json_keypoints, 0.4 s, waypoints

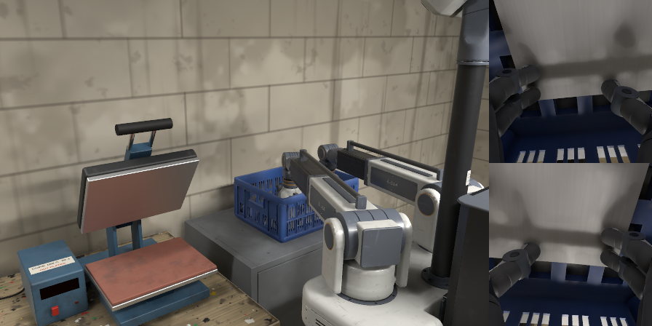R 614 -295 929, 4 -1 -100, 15 -99 1, 57, tips 0 -38 145, 12 36 147, -12 37 146. L 609 -102 929, 3 1 -100, -16 -99 -2, 58, tips 0 38 145, 12 -36 147, -12 -37 146. Camera -481 876 1595, 78 -56 -28, -58 -81 -1
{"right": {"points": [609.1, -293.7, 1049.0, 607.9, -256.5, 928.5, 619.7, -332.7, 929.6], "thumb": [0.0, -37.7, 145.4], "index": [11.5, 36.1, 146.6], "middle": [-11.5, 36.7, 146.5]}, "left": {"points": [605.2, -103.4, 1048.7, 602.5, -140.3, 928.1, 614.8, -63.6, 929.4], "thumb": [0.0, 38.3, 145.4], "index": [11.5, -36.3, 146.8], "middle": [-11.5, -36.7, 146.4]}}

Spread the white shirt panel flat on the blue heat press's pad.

{"right": {"points": [609.0, -279.7, 1046.6, 609.0, -250.3, 926.2, 618.6, -311.8, 927.3], "thumb": [0.0, -29.5, 145.1], "index": [11.5, 28.2, 146.6], "middle": [-11.5, 29.2, 146.4]}, "left": {"points": [605.3, -103.5, 1046.6, 603.6, -133.3, 926.1, 613.8, -70.1, 927.3], "thumb": [0.0, 32.2, 145.4], "index": [11.5, -28.6, 146.9], "middle": [-11.5, -30.0, 146.4]}}
